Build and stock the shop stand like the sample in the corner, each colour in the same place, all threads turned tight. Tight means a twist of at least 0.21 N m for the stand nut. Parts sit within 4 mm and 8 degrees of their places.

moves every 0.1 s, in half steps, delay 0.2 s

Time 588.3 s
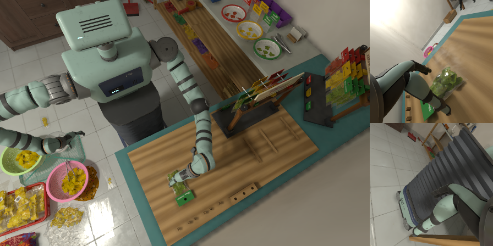C566 R351763334500600499547500588080t513490603i518589604m503590605e316651314 L503724276500600498587501549081t513513602i517412605m503408604e523690356

L501496503
L501496503500500500500
hold
hold
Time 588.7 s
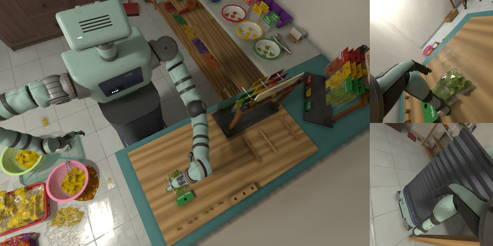C566 R351762334500600499547501588080t513490603i518589604m503590605e316651314 L502723274500600500587500550081t513513602i517412605m503408604e522690355

hold
hold
L503496504
hold
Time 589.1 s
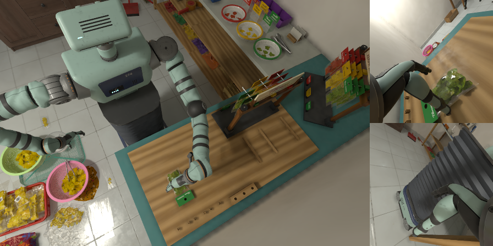C566 R351762334500600499547501588080t513490603i518589604m503590605e316651314 L502723274500600500587500550081t513513602i517412605m503408604e522689355

hold
hold
L500514504
L499532506
L499538506
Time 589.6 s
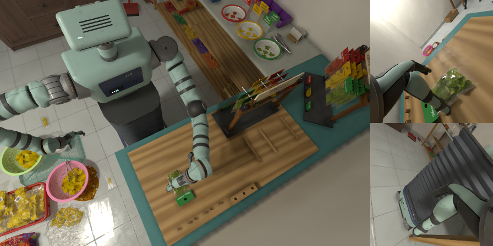C566 R351762334500600499547501588080t513490603i518589604m503590605e316651314 L502724274500600500587500550081t513513602i517412605m503408604e522690355

L500538504t500496501i501500500m500503501
L501532503t500495502i500502501m500502500
L501524503t500493502i500504501m500502500
Lt500497501i500504500m500504500
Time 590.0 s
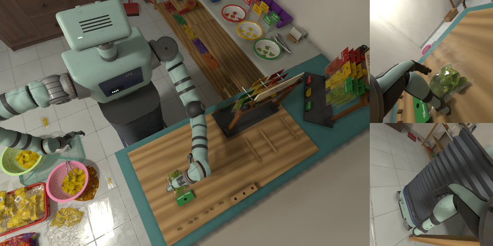C566 R351762334500600499547501588080t513490603i518589604m503590605e316651314 L502733274500600500587500550081t513511603i518413605m503409605e520693356

L501502503t500493501i500499500m500503501
L501498503t500498501m500506501
Lm500506501
Lm500505500
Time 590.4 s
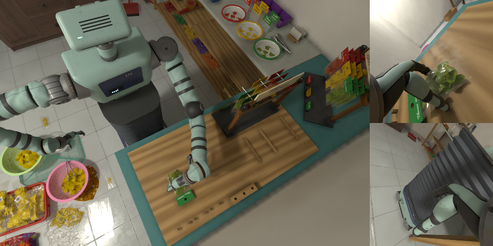C566 R351762334500600499547501588080t513490603i518589604m503590605e316651314 L502735274500600500587500550081t513507604i518413605m503413605e520694356

Lt500497501m500499500
L501498503500502500500t500491502i500503501m500499500
Lt500490502i500504501m500501500
hold
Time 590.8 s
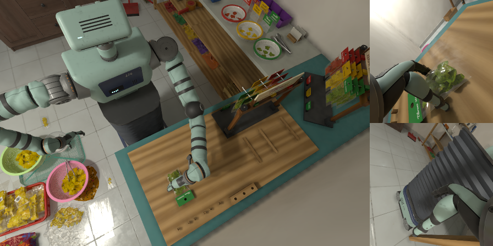C566 R351762334500600499547501588080t513490603i518589604m503590605e316651314 L502735274500600500587500550080t513507604i518413605m503415605e520693355

hold
hold
L499498502500498500500
hold
hold
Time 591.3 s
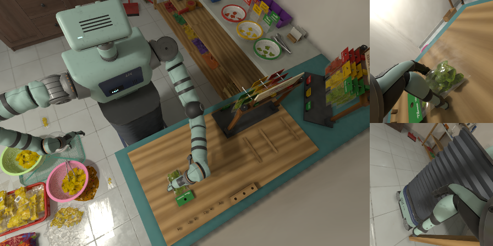C566 R351762334500600499547501588080t513490603i518589604m503590605e316651314 L502735274500600501587499550078t513505605i518414605m503416605e519693355

L500476504
L502452505497500501500
L513440519491502500500e522502517
L522436538485506498500
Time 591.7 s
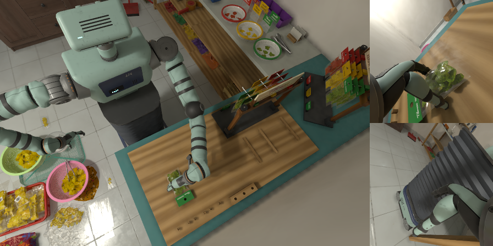C566 R351762334500600499547501588080t513490603i518589604m503590605e316651314 L502732274500600500587500550078t513505605i518413605m503416605e521693356

L534450562475508495500
L544468582469508494500
L545478592466508495500
L543482595464508494500
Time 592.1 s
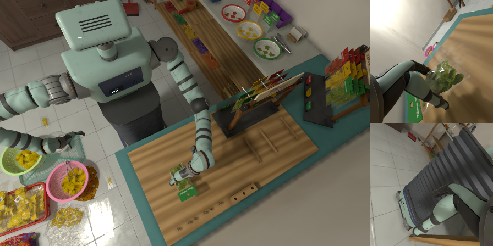C566 R351762334500600499547501588080t513490603i518589604m503590605e316651314 L509720286504598482589505545078t513505605i518413605m503416605e531699371

L539486598464508491500
L537488598465508489500e510542618
L537488598466506490500
L536490600466504490500
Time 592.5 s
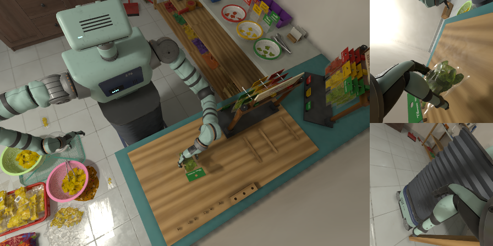C566 R351762334500600499547501588080t513490603i518589604m503590605e316651314 L516717303508591458592510539078t513505605i518413605m503416605e537709397

L535490602466502488500
L536492603466502488500
L539492602466502488500
L541494603465500485500e437510616
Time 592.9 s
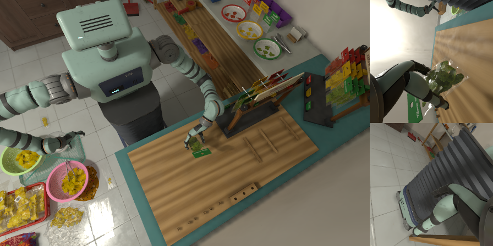C566 R351762334500600499547501588080t513490603i518589604m503590605e316651314 L524714324514576436593512534078t513505605i518413605m503416605e532715426

L544494602467498486500e428506609
L546494602467496486500e426500596
L544494601468494484500e423496585
L544492602469492482500e420494572
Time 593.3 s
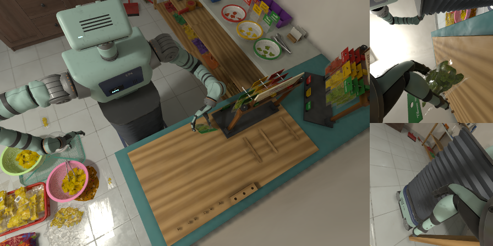C566 R351762334500600499547501588080t513490603i518589604m503590605e316651314 L533712346521555419595510531078t513505605i518413605m503416605e517716450

L545490599470490481500t500494501m500503500e423494555
L548486594470486481500e432494540
L560482582471484482500e452498521
L576482565471484482500e479506500
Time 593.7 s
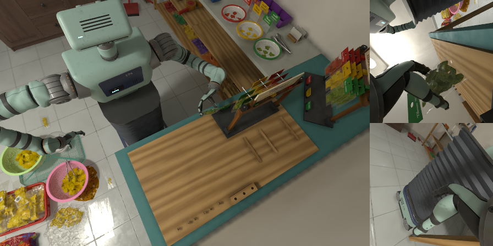C566 R351762334500600499547501588080t513490603i518589604m503590605e316651314 L545709370534528410593505536078t513505605i518413605m503416605e501715462

L590482539475482484500
L597482515477482487500
L583486499483488490500
L559490492488492493500
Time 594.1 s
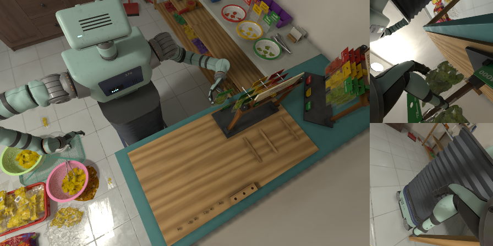C566 R351762334500600499547501588080t513490603i518589604m503590605e316651314 L563705379546506411589501546078t513505605i518413605m503416605e502716460

L531494494493494496500
L509496500498496499500
hold
hold
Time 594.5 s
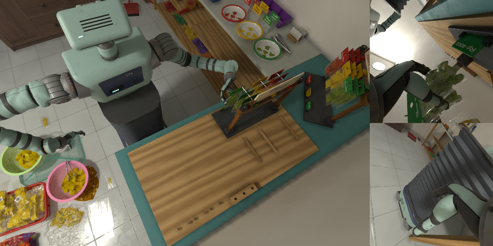C566 R351762334500600499547501588080t513490603i518589604m503590605e316651314 L571703377549500413587501549078t513505605i518413605m503416605e507717456

hold
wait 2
L500498500
L498498499
hold
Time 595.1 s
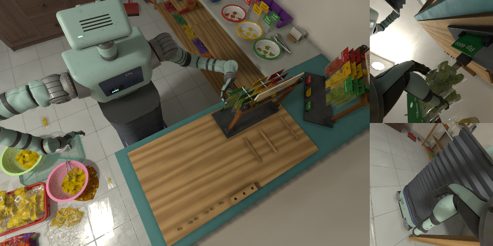C566 R351762334500600499547501588080t513490603i518589604m503590605e316651314 L571704377550500413587501550078t513505605i518413605m503416605e507717456

hold
hold
L500474500502500501500
L500452500504500500500
L500446500504500500500
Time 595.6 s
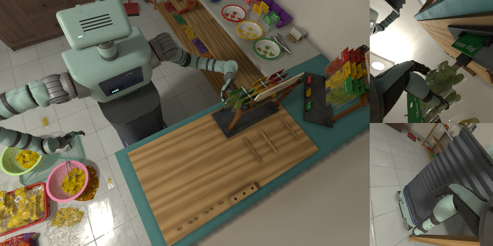C566 R351762334500600499547501588080t513490603i518589604m503590605e316651314 L571702377550501413587501550078t513505605i518413605m503416605e507717456

L500450500
L502464497
L505480491e513502489
L507490488
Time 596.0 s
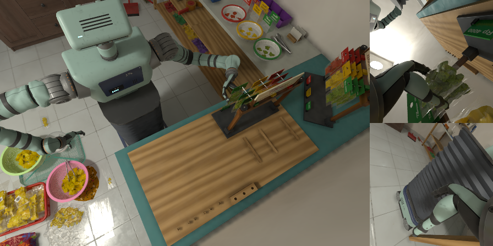C566 R351762334500600499547501588080t513490603i518589604m503590605e316651314 L572692376550503413587500550078t513505605i518413605m503416605e512714458

L508496486
L507502488
L506504490
L503502495
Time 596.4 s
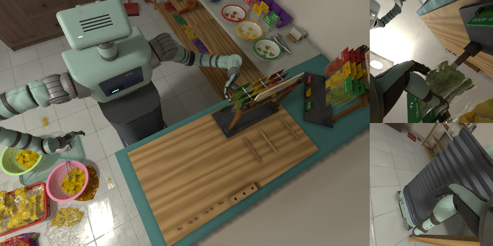C566 R351762334500600499547501588080t513490603i518589604m503590605e316651314 L573691374550503413587500550078t513505605i518413605m503416605e514714455

hold
L499498502
hold
hold
L499500502
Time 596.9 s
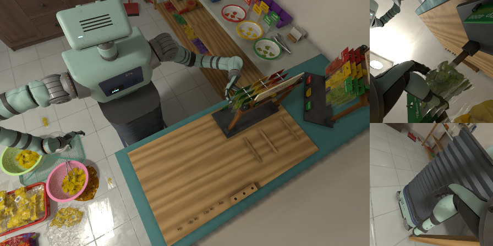C566 R351762334500600499547501588080t513490603i518589604m503590605e316651314 L574692372550503413587500550078t513505605i518413605m503416605e514715454

L499502502t500496501i500503501m500501501
Lt500499500i500501500m500501500
Lt500501500i500499500m500499500
L499498502t500501500
Lt500501500i500498500m500498500
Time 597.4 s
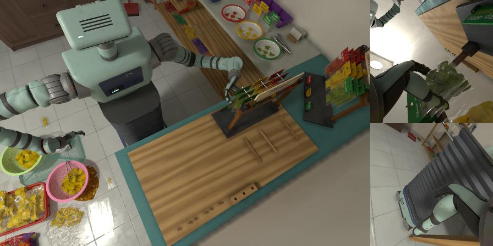C566 R351762334500600499547501588080t513490603i518589604m503590605e316651314 L574693372550503413587500550080t513506604i518413605m503416605e514715454

L497498501t500502500i500498500m500497500
Lt500505498i500495498m500493499
L493496508i500496498
L490496517i500498499m500496499
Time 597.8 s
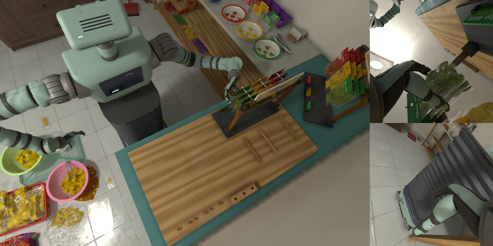C566 R351762334500600499547501588080t513490603i518589604m503590605e316651314 L574693372550503413587500550081t513509604i518410604m503412605e514715454

L486498524
L483498530
L483496530500500500500
L486496524
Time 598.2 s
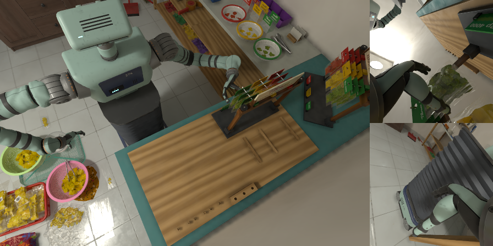C566 R351762334500600499547501588080t513490603i518589604m503590605e316651314 L571693377550503413587500550081t513512602i518408603m503408604e510715458

L492498514
L497498505
hold
hold
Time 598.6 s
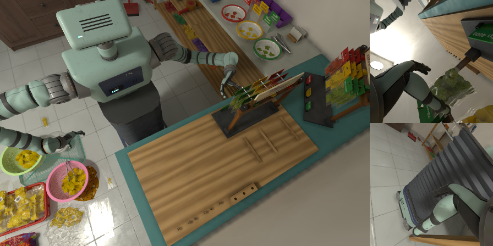C566 R351762334500600499547501588080t513490603i518589604m503590605e316651314 L569693380550503413587500550081t513512602i518408603m503408604e508714460

L487494523
L476492544
L468488558e458494527
L464488565
L469488556
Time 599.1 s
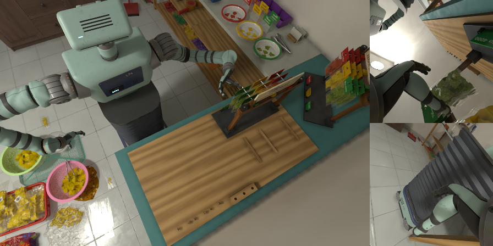C566 R351762334500600499547501588080t513490603i518589604m503590605e316651314 L566692386550503414587500550081t513513602i518408603m503408604e502713464

L478490540
L488494521
L496498507
hold
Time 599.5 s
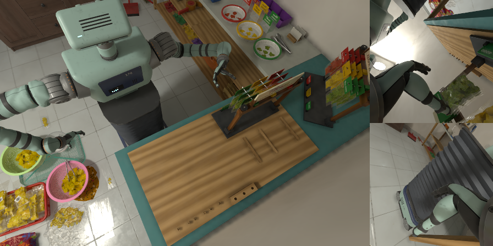C566 R351762334500600499547501588080t513490603i518589604m503590605e316651314 L559690397550503414587500550081t513513602i518408603m503408604e495711469

hold
hold
hold
hold
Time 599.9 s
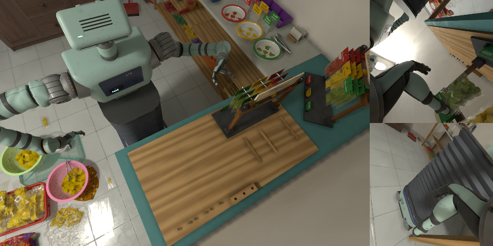C566 R351762334500600499547501588080t513490603i518589604m503590605e316651314 L559691397550503413587500550081t513513602i518408603m503408604e494711469

hold
hold
hold
hold
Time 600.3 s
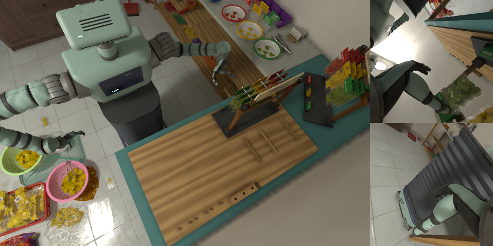C566 R351762334500600499547501588080t513490603i518589604m503590605e316651314 L559691397550503413587500550081t513513602i518408603m503408604e495711469

done
